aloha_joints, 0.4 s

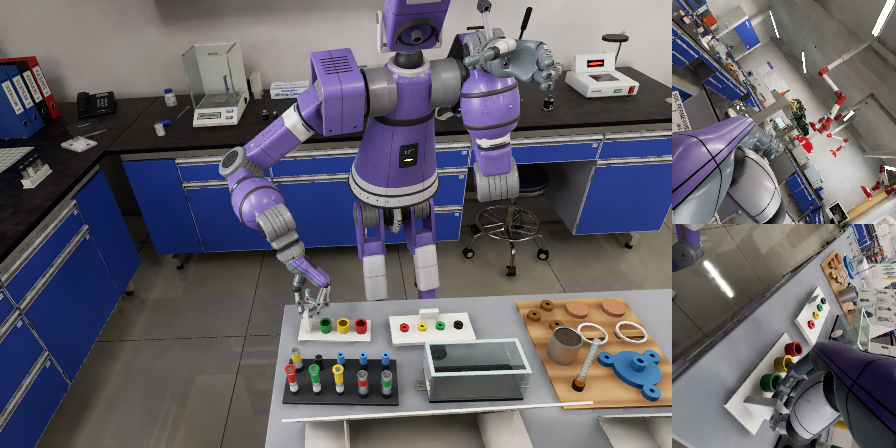R joints -7 56 8 117 66 -63 -70, 356 -350 923, 35 -32 -88, 25 94 -24, 8, tips 16 35 124, 24 58 125, 7 57 124, -10 40 63. L joints 68 -11 -21 133 -11 -97 100, 456 3 1467, 68 -73 7, -73 -68 -4, 96, tips 15 12 123, 21 -106 124, 4 -106 125, -13 -107 122. Torso joints 523. Base. Camera 1079 -380 1670, -81 13 -58, 20 98 -7
[1.185, -0.192, -0.368, 2.325, -0.197, -1.692, 1.752, 1.00, 0.015, 0.012, 0.123, 0.021, -0.106, 0.124, 0.004, -0.106, 0.125, -0.013, -0.107, 0.122, -0.122, 0.983, 0.134, 2.039, 1.153, -1.093, -1.221, 0.08, 0.016, 0.035, 0.124, 0.024, 0.058, 0.125, 0.007, 0.057, 0.124, -0.010, 0.040, 0.063, 0.523, 0.000, 0.000, 0.000]

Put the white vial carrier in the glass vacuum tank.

[1.183, -0.192, -0.368, 2.325, -0.196, -1.692, 1.752, 1.00, 0.015, 0.012, 0.123, 0.021, -0.106, 0.124, 0.004, -0.106, 0.125, -0.013, -0.107, 0.122, -0.121, 1.045, 0.241, 2.125, 1.227, -1.190, -1.148, 0.00, 0.017, 0.050, 0.118, 0.022, 0.050, 0.123, 0.006, 0.049, 0.121, -0.010, 0.041, 0.058, 0.523, 0.000, 0.000, 0.000]
